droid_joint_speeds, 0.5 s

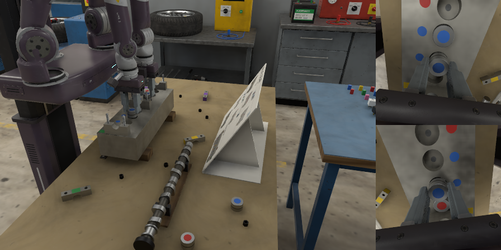R joints -40 16 36 122 0 6 -50, 255 -27 153, 0 0 -100, -100 0 0, 33. L joints -18 6 46 126 1 2 -73, 256 124 154, 0 0 -100, 100 0 0, 33. Torso joints 795. Base. Camera 686 -913 627, -21 84 -49, 97 24 0

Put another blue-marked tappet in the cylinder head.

[0.00, 0.10, 0.06, -0.06, -0.01, -0.11, 0.00, 1.00, 0.00, 0.11, 0.09, -0.09, -0.05, -0.12, 0.06, 0.75, 0.001, 0.000, 0.000, 0.000]
